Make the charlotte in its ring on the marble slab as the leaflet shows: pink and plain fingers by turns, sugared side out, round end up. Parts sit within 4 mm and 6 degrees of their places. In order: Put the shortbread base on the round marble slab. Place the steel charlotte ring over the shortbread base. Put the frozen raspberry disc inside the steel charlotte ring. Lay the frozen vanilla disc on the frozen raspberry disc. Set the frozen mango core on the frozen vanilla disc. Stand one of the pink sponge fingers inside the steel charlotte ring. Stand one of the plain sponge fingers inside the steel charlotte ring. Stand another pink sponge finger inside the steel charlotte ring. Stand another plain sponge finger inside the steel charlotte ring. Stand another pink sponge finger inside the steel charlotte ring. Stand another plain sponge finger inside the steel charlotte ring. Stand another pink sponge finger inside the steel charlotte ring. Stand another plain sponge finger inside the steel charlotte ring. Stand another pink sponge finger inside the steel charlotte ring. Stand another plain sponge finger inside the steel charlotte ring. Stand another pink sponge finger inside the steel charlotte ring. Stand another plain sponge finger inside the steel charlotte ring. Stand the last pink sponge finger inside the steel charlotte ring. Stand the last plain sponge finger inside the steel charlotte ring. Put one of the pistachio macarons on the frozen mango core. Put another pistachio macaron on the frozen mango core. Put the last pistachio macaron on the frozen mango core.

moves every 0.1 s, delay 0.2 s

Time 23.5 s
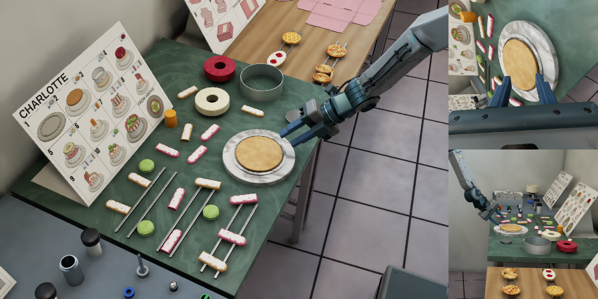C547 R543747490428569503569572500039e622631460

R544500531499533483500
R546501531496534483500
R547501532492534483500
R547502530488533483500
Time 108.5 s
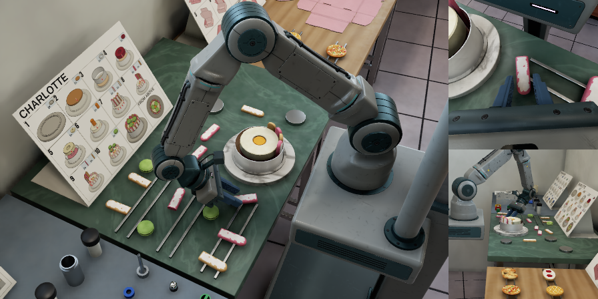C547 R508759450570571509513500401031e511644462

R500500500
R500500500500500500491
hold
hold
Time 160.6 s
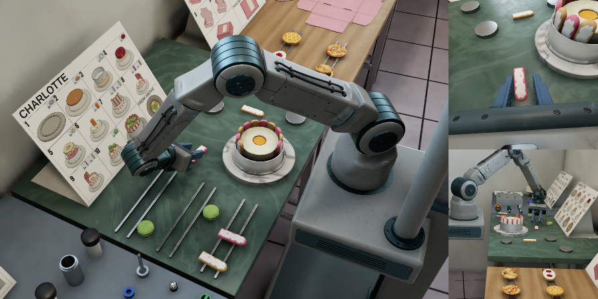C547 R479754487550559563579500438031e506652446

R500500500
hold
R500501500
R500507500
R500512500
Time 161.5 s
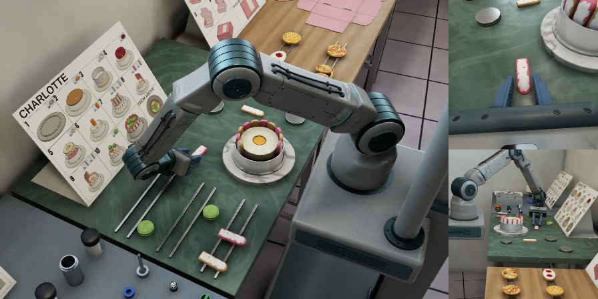C547 R478760488547561563580499440031e504654447

hold
R501500500501500501491
hold
R500500500500500500500
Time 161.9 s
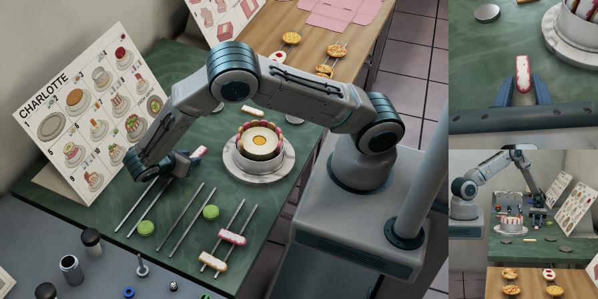C547 R478761487547561563580499440031e503656447

hold
hold
hold
R501492500
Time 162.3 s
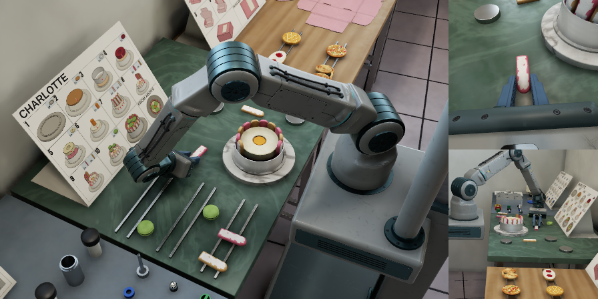C547 R478761488547561564580500440023e503656446

R501483500501501501500
R502473500502502504500
R504467499505505507500
R508463498510511514500
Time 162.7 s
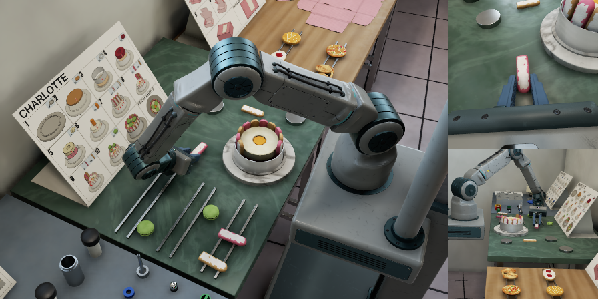C547 R478757487547561564580501440022e505653446

R512462496515517522500
R516465495518521528500
R518470494519524531500
R518476495519525533500
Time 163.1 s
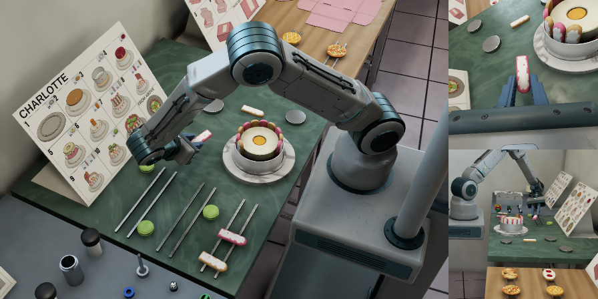C547 R482742486544561566565529430022e513643444

R517480495518526534500e528482481
R518483494517526534500e527484483
R518485493516527534500
R518487494516527534500
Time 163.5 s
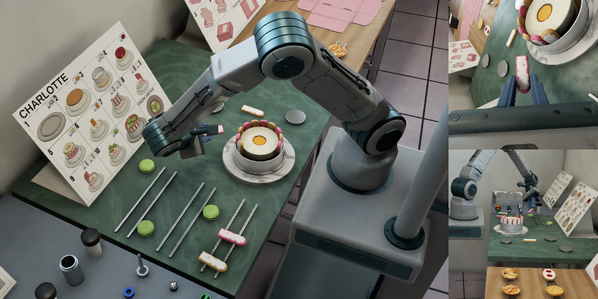C547 R489733484538563568516568428022e525633437

R518489494515528534500
R518491493513529534500
R518492493512529535500
R518493494511529534500
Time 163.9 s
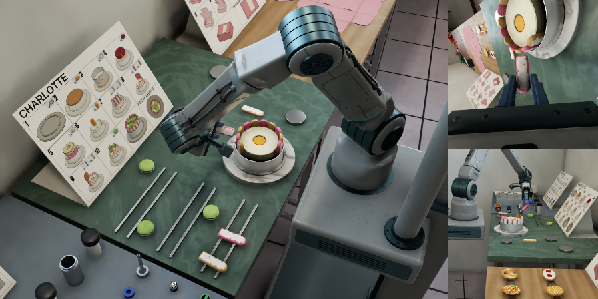C547 R496728481534565569456575451022e536627431

R518495493511530534500
R518497493510531533500
R519498493509532533500
R519499493508533532500
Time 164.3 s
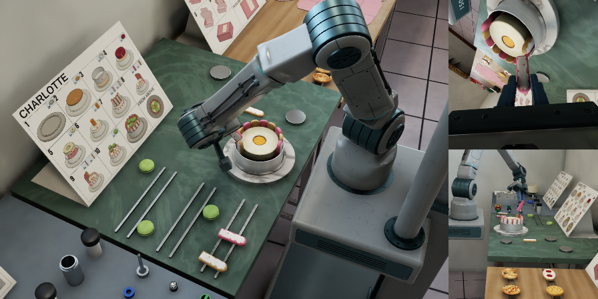C547 R503725478529569567413548489022e546622430

R519501493507533531500
R517504494506531528500
R515507494505528525500e514497496
R512510496504521519500e508500492
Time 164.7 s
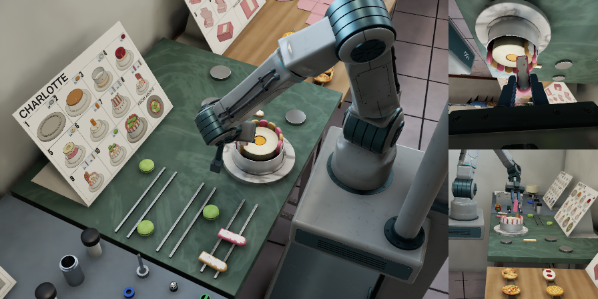C547 R511725475527574562406505535022e555619429

R508511497502514512500e502503491
R504508499501507506500e499502494
R501503500500503502500
hold
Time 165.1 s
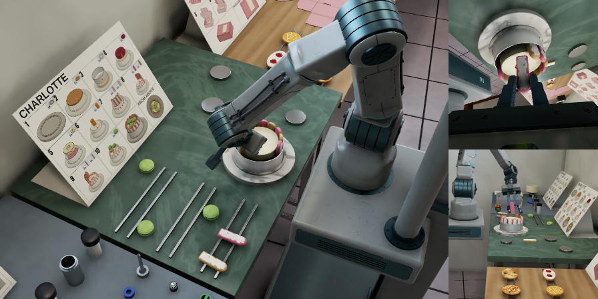C547 R515729473525577559421481558022e558618427

hold
R499501500
R498505500500501499500
R498510501500502499500
R499515502500503499500
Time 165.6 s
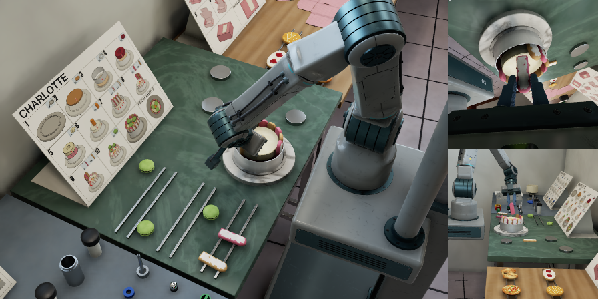C547 R515730473525577559421481559022e558619426

R500517503500503500500
R499516501500503500500
R498514499
R499516499
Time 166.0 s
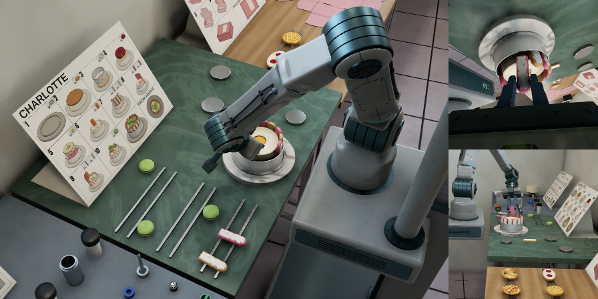C547 R515735474528577558423482562022e552623422

R500518500500501500500
R501517501
R500512501
R501506501
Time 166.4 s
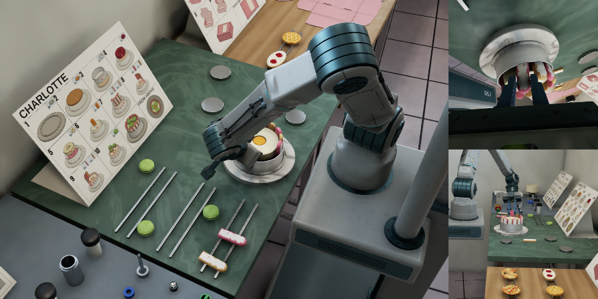C547 R514742474529576557425482563022e546627418

hold
R500500500
hold
R500500500500501500504
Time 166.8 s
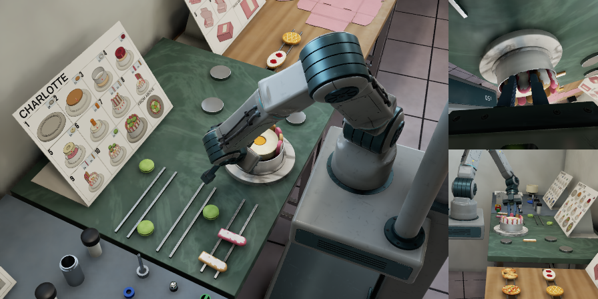C547 R515745474530576557425482563022e544629416

hold
hold
hold
R499498501500499500500
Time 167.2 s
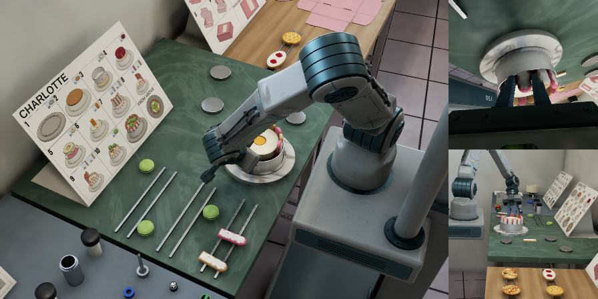C547 R515745474530577557425482564026e544629416

R498495502
R498494502
R498494502
R497493502
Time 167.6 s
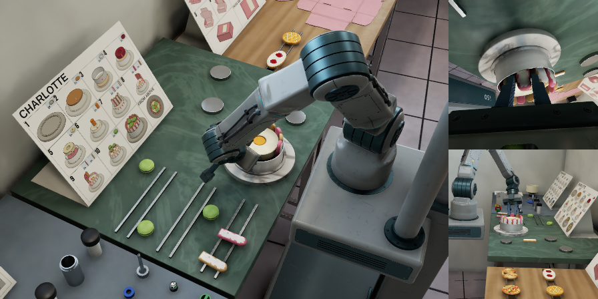C547 R514744474530577557425482563026e544629417

R497489502
R498482501499499500500
R498478497498496499500
R493486485495488496500
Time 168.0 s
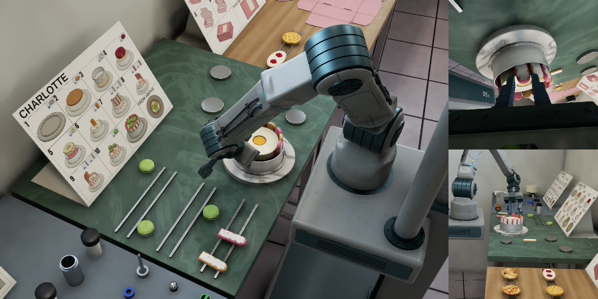C547 R513740475530577557425482563026e546627419

R487499472492478493505
R482509459489468491500
R481513450486462490500
R481515443485459490500
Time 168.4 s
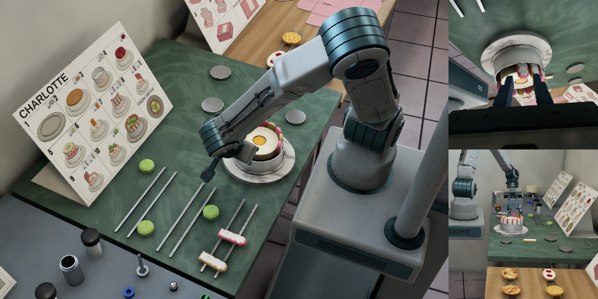C547 R509736468522580556412492547031e552622423

R482517440485459491500
R484518438485459492500
R486518437485459494500
R488518436486459495500
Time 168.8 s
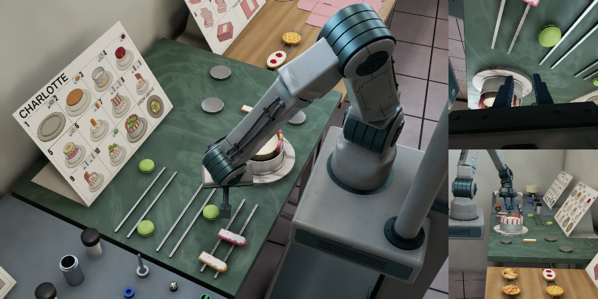C547 R501743445504589546401509491031e553622424

R490518436487461497500
R492517439488464498500
R495516445489468499500
R498515458492475500500
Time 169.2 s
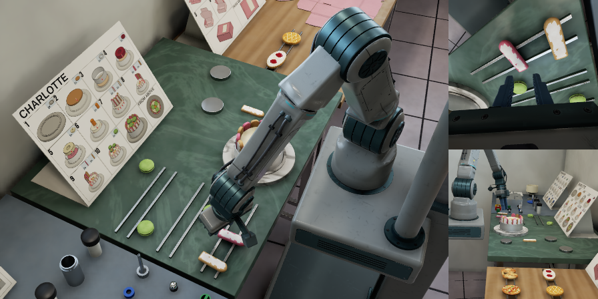C547 R496750419489596527422508438031e551623423

R499512471494483500500
R500507486497491500500
hold
hold
